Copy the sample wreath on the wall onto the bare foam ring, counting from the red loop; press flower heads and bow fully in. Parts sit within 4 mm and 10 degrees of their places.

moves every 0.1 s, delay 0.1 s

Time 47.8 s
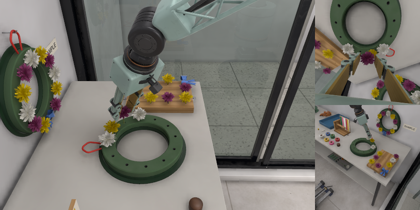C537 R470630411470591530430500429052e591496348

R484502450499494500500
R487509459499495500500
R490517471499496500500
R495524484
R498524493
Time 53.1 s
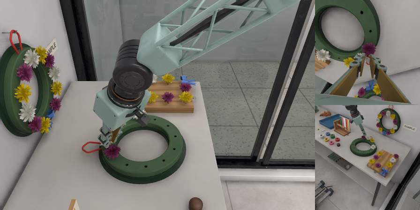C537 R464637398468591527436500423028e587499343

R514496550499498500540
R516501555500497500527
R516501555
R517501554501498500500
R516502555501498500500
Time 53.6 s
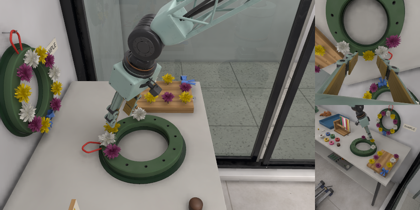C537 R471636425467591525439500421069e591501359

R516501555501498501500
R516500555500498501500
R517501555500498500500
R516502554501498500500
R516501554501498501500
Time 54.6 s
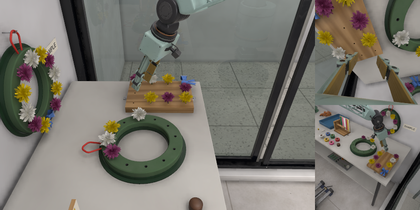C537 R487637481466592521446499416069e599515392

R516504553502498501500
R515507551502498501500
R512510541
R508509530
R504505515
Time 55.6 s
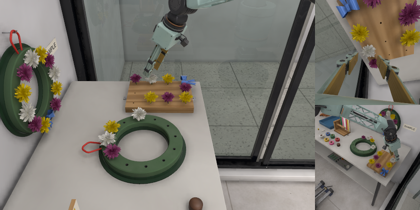C537 R495641506464591521449500414069e602527407

R499521500
R499518500
R500514500
R501512500
R500507500
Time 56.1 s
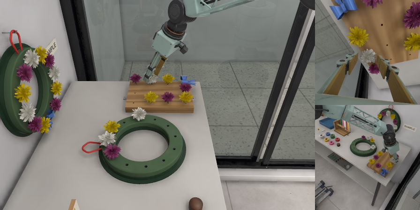C537 R494650506464591521449500414069e601530408

hold
hold
R500500500500500500487
R500500500
hold
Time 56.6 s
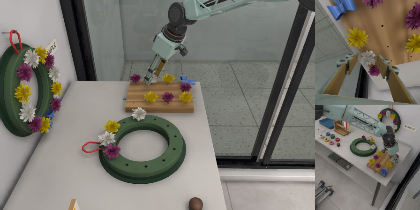C537 R494651506464591521449500414061e600530408

hold
hold
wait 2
R500500500500500500497
R500500500500500500496
R500500500500500500509
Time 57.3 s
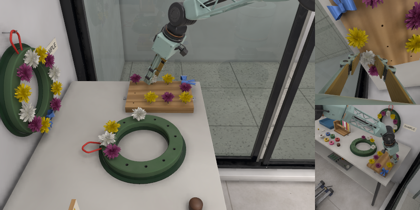C537 R494651506464591521449500414056e600530408

R500500500500500500490
R500500500500500500510
hold
hold
R500501500500500500505
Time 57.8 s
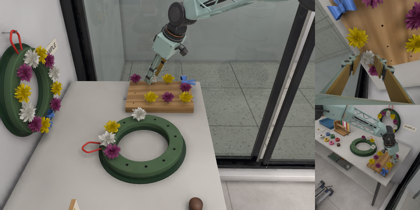C537 R494651506464591521449500414060e600530408

hold
R500500500
hold
hold
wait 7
R500489500
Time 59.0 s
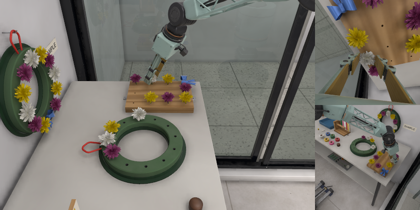C537 R494651506464591521449500414056e600530408

R500477500
R500462498
R500457493
R500461477
R499470461
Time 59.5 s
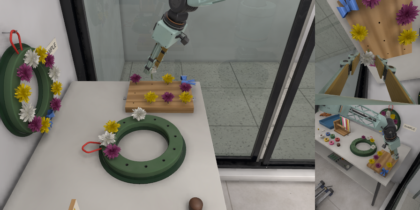C537 R495633500464591522449500414056e604521403

R498484448500499499500
R498494444500498499500
R498500442499498499500
R499500442
R499500441498498499500
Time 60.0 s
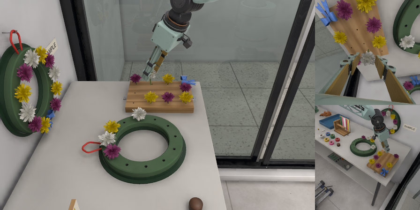C537 R494630474463590522450501413056e606503386

R499500441
R499500442498498499500
R498500442
R498500442499498499500
R498501442
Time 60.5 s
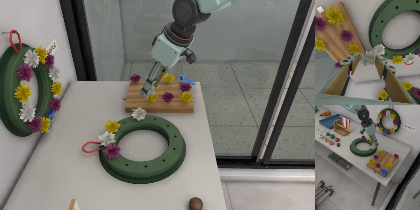C537 R493630444462590521453501412056e608491369

R498500441498498499500
R499499442
R499500442498498498500
R498501442
R498501442499498499500
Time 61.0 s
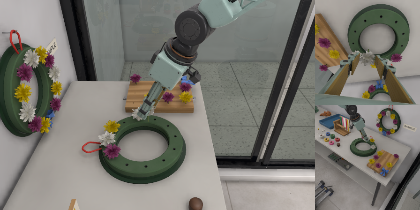C537 R493630411463591520455501411056e609483353

R498500442
R499499442498498500500
R498502445498498499500
R499509456
R499517468
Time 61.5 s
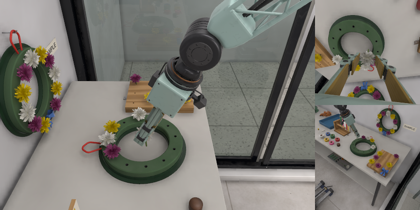C537 R492632384462591519457501410056e610479339

R499524484
R500524493
R500516499499499500500
hold
R500500500
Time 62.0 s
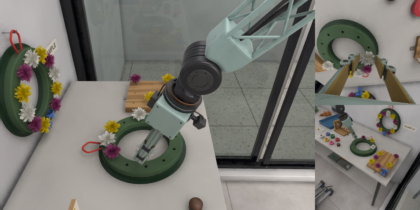C537 R492640381462591518457500410056e605482338

R500500500499500500497
R500501500500500500509
R500500500500500500500
hold
hold
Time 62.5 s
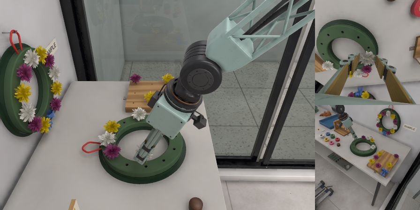C537 R492640381462591518457500410057e605482338

R499505500
R498511501
R498514501
R500513500
R501512499
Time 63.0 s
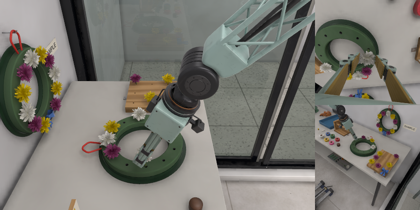C537 R492645381463591518457500410057e602484339

R501512499
R501508499
hold
hold
R500500500
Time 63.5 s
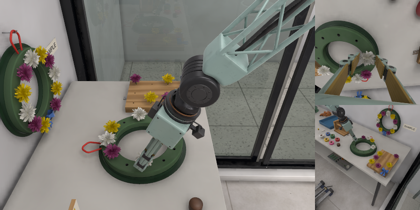C537 R492648381462591518457500410058e601485340

R500500500500500500511
hold
hold
hold
R500499500
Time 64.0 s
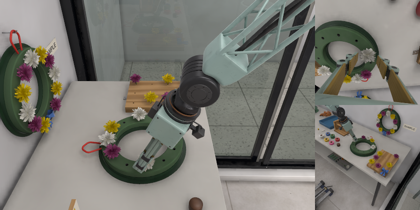C537 R492648381462591518457500410069e601485340

R499491501
R498483501
R496480502
R494484503
R495491503
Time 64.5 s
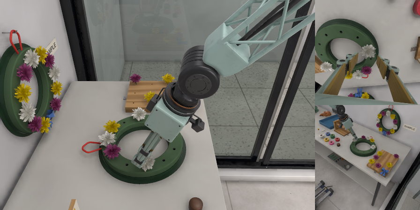C537 R490640382462591518457500410069e604483339

hold
hold
R500500500500500500460
R500500499500500500460
R500500500500500500460
hold
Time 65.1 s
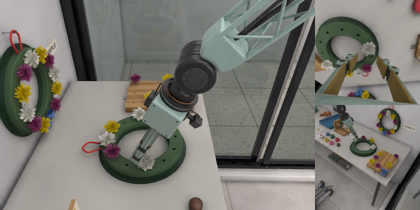C537 R490640382463591518457500410058e604483339

R500500500500500500460
hold
hold
hold
R500501500
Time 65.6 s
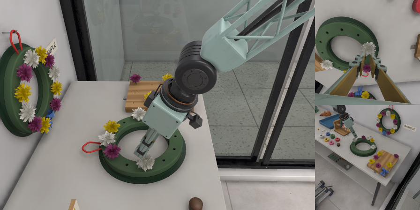C537 R490640382463591518457500410019e604483339

R500506500
R500511500
R500513500
R500510500
R500509500
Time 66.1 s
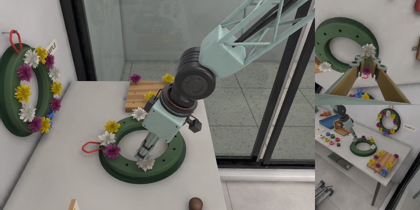C537 R490644382462591518457500410019e602485339

R500511500
hold
R500511500
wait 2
R500498500
R500485503499500500540
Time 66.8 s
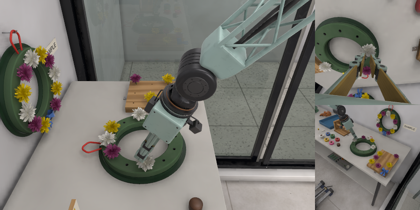C537 R490644382463591518457500410019e602485339

R501476516500501500540
R502475532500501500540
R502487547499501500540
R503497556499502500531
R503502559500502500500
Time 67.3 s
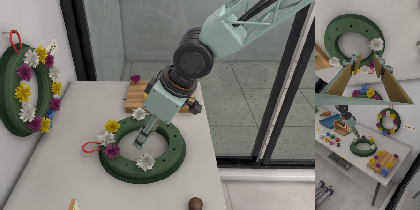C537 R491636399463591518456499410067e606484347

R503502559501502500500
R504501559501503500500
R503502559
R503501559501503501500
R503502559502503501500
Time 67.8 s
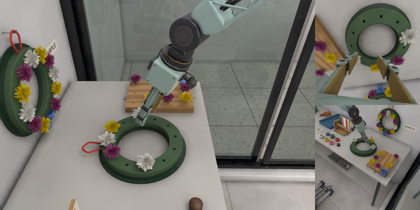C537 R492636426464592518453499412069e605491364

R504501559502503501500
R503503558
R503504558502502501500
R503507555502503500500
R503509545
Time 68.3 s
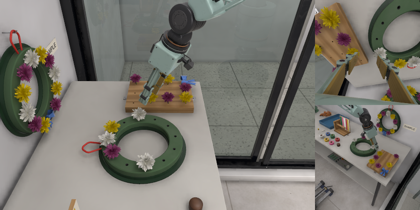C537 R494638456465592519450499414069e604501380

R501510532
R501507516
R500502505
R500500500501500501500
R500500499
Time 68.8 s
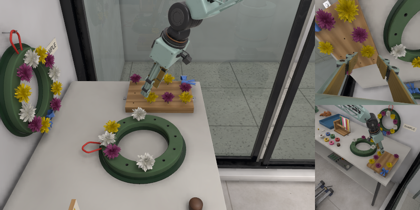C537 R494641468465591521449500414069e603505385

hold
hold
hold
R500508501
R501515501
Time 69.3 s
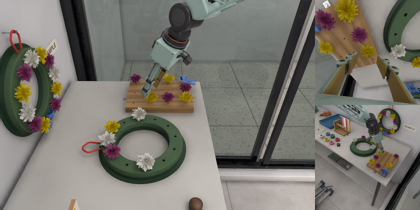C537 R494641467465591521449500414069e603505385

R501520501
R501518501
R500515501
R500513501
R500507499
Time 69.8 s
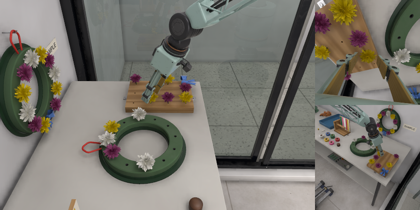C537 R494650468465591521449500414069e601509387

hold
hold
R500500500500500500487
hold
hold
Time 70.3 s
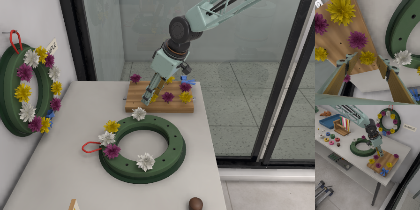C537 R494651468465591521449500414067e600509387

hold
hold
hold
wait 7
R500489500
R500477500
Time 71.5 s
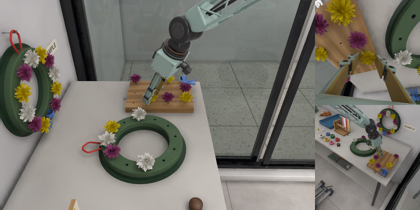C537 R494650468465591521449500414057e601509387

R500463499
R499459494
R496461479
R492468464500499500500
R489483451500498499500
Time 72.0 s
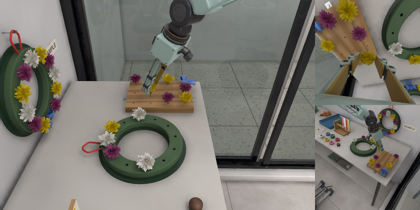C537 R494633462464591521449499414057e605499379

R488495446500497499500
R487500443
R488500443500498500500
R488500444499498500500
R488500444499497499500
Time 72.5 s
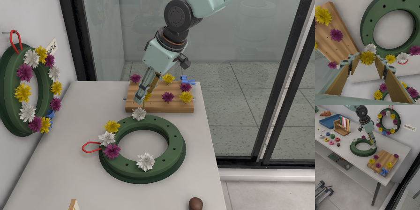C537 R488630434464591521452501412057e604491363

R488501444499497499500
R487500443499497500500
R488500444
R488500444498498499500
R488500445498497499500
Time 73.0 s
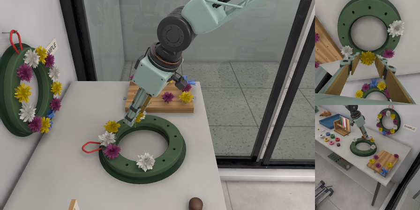C537 R481630403463591519455501410057e602487348

R489501448499497500500
R492509458499497500500
R493517469
R496524484
R499524493
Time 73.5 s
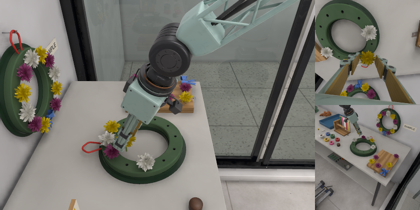C537 R477635384463591518458501409057e598488339

R500515499
hold
R500499500
hold
R500502500
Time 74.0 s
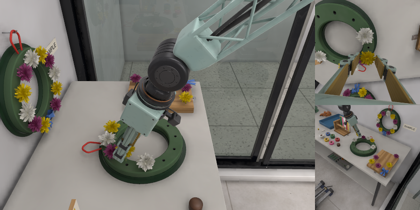C537 R477640383463591517459500409057e596489340

R500507500
R500512500
R500514500
R501513500
R501513500
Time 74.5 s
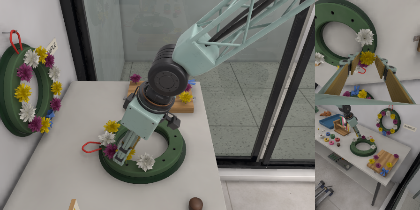C537 R477644383463591517459500409058e594491341

R500513500
R500509500
hold
hold
hold
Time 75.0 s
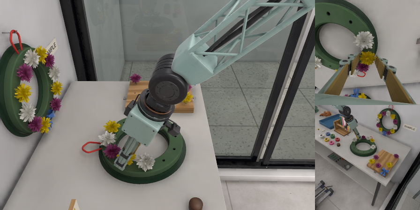C537 R477648383463591517459500409058e592493341

R500500500500500500511
hold
hold
hold
hold
hold
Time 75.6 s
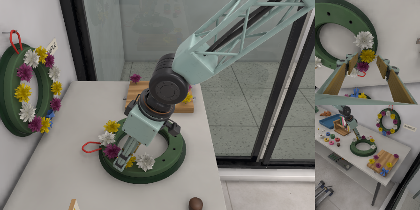C537 R477648383463591517459500409069e592493341

R499499500
R499491501
R498483501
R496480502
R493485503
R494492503
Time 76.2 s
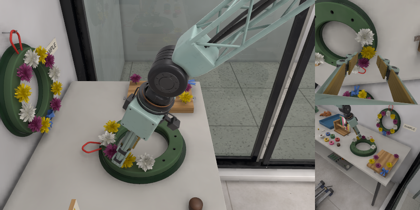C537 R476642383463591517459500409069e594491341

hold
hold
R500500500500500500460
R500500500500500500460
R500500500500500500460
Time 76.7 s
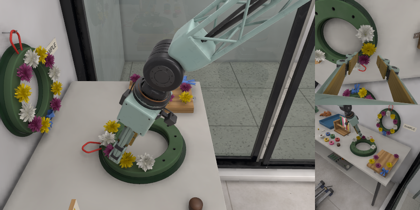C537 R475641384463591517459500409064e594491341

R501500500500500500460
R500500500500500500467
R500500500
hold
hold
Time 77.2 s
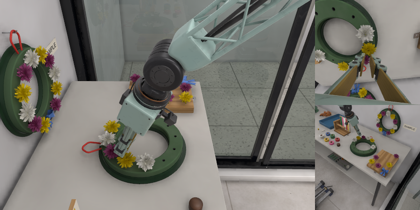C537 R475641384463591517459500409018e594491341

R500501500
R500506500
R500511500
R500513500
R500511500
R501509500
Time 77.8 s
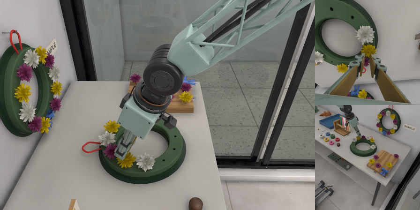C537 R475644384463591517459500409018e593492341

R500512500
hold
R500512500
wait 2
R501498500
R501485503500500500540
